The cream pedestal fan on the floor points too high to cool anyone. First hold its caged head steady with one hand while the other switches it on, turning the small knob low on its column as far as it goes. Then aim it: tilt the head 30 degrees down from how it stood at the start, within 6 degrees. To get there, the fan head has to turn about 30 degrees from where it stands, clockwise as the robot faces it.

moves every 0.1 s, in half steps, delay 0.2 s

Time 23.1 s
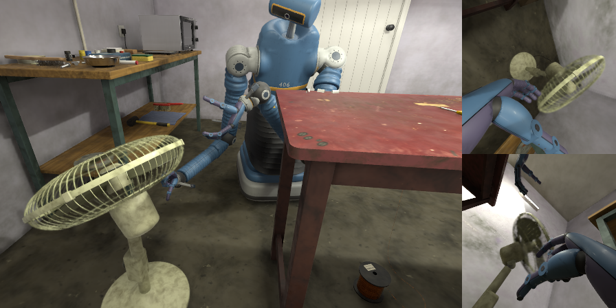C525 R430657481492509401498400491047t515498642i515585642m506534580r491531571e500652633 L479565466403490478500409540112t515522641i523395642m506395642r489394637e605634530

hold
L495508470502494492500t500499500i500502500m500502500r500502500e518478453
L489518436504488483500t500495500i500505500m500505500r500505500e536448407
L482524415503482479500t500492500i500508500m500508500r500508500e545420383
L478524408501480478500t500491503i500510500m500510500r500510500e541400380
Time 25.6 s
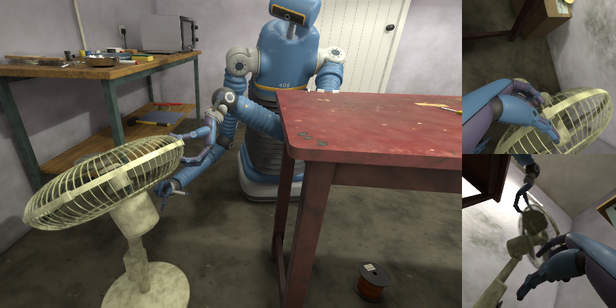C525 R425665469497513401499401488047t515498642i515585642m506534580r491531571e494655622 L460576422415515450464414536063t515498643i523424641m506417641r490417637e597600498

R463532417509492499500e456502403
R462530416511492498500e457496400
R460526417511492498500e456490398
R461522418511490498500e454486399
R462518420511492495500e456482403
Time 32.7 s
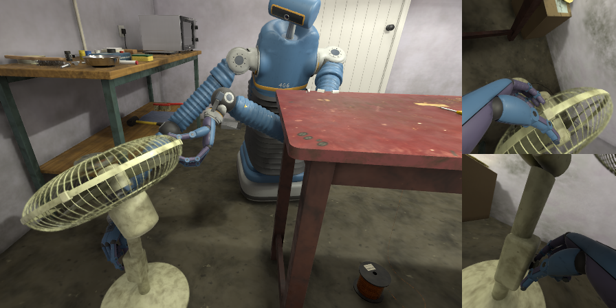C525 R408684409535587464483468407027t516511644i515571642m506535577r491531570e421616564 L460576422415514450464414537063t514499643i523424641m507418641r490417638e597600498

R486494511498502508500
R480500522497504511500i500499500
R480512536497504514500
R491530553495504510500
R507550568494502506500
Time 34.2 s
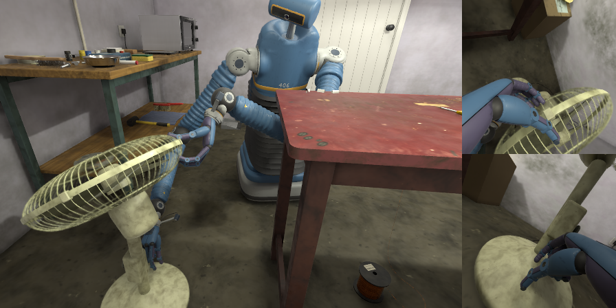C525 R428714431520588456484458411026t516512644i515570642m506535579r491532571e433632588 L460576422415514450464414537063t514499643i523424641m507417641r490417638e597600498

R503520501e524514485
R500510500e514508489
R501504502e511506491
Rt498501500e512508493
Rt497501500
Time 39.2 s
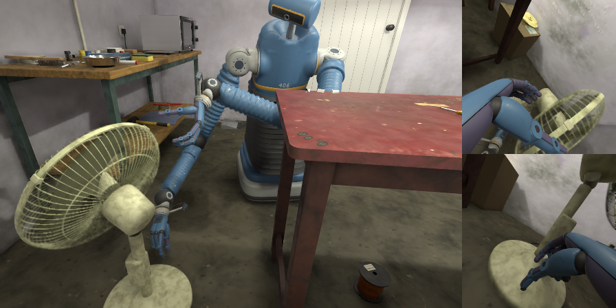C525 R435705439519587455484458411026t516512644i515570642m506535579r491532571e454645600 L449569447414523455451443565106t515519642i523398643m506398642r489398637e597582488

hold
hold
L499496503
hold
hold
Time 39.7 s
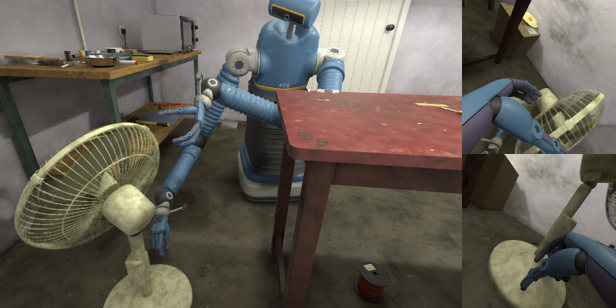C525 R435705439519587455484458411026t516512644i515570642m506535579r491532571e454645600 L449569447414523455451442565106t515519642i523398643m506398642r489398637e597582488

hold
hold
hold
hold
hold
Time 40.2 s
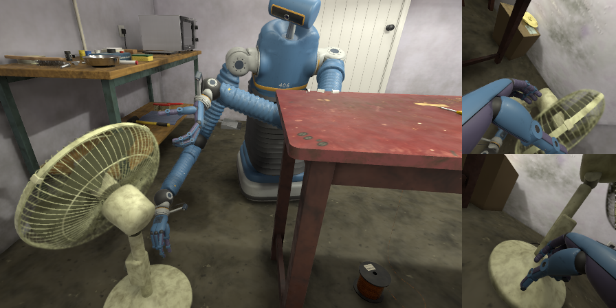C525 R435705439519587455484458411026t516512644i515570642m506535579r491532571e454645600 L449569447414523455451442565106t515519642i523398643m506398642r489398637e597582488

hold
hold
hold
hold
hold
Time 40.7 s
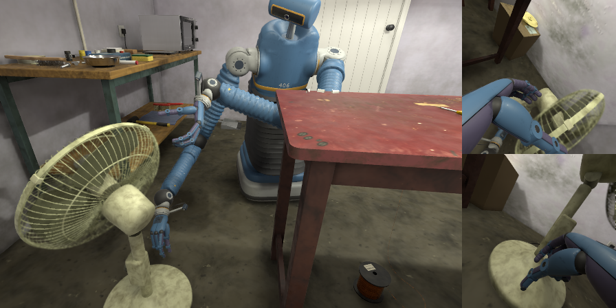C525 R435705439519587455484458411026t516512644i515570642m506535579r491532571e454645600 L449569447414523455451442565106t515519642i523398643m506398642r489398637e597582488

hold
hold
hold
hold
hold
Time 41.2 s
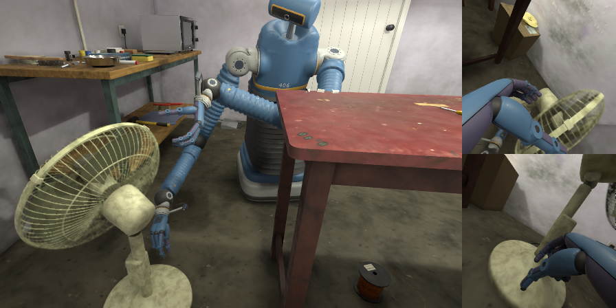C525 R435705439519587455484458411026t516512644i515570642m506535579r491532571e454645600 L449569447414523455451442565106t515519642i523398643m506398642r489398637e597582488

hold
hold
hold
hold
hold
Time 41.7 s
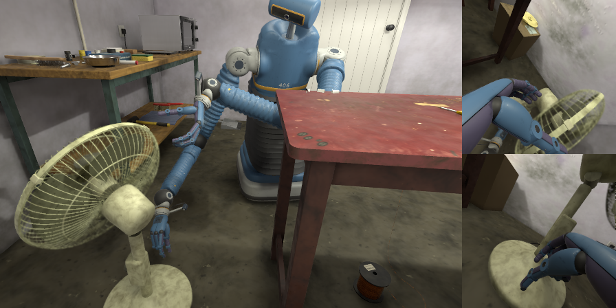C525 R435705439519587455484458411026t516512644i515570642m506535579r491532571e454645600 L449569447414523455451442565106t515519642i523398643m506398642r489398637e597582488

hold
hold
hold
hold
hold
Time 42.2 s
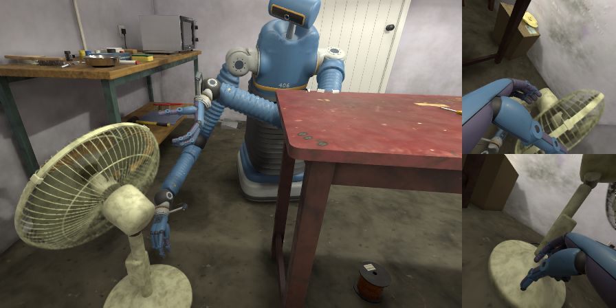C525 R435705439519587455484458411026t516512644i515570642m506535579r491532571e454645600 L449569447414523455451442565106t515519642i523398643m506398642r489398637e597582488

hold
hold
hold
hold
hold
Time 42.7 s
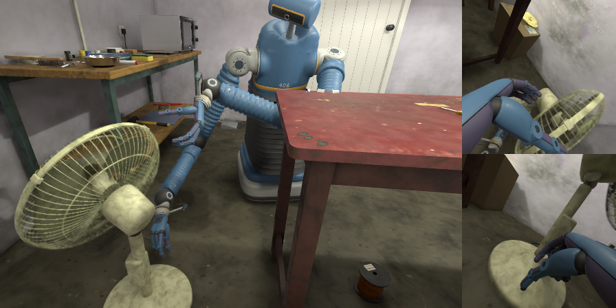C525 R435705439519587455484458411026t516512644i515570642m506535579r491532571e454645600 L449569447414523455451442565106t515519642i523398643m506398642r489398637e597582488

hold
hold
hold
hold
hold
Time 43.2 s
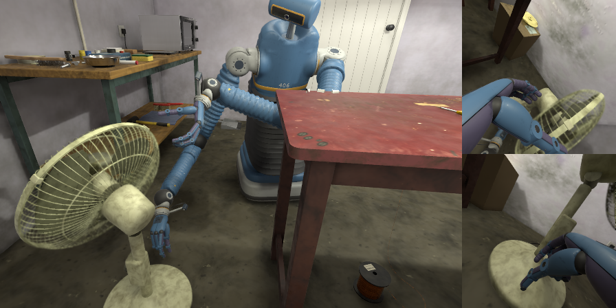C525 R435705439519587455484458411026t516512644i515570642m506535579r491532571e454645600 L449569447414523455451442565106t515519642i523398643m506398642r489398637e597582488

hold
hold
hold
hold
hold
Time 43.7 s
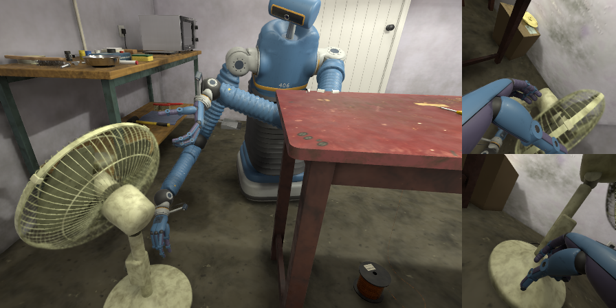C525 R435705439519587455484458411026t516512644i515570642m506535579r491532571e454645600 L449569447414523455451442565106t515519642i523398643m506398642r489398637e597582488

done
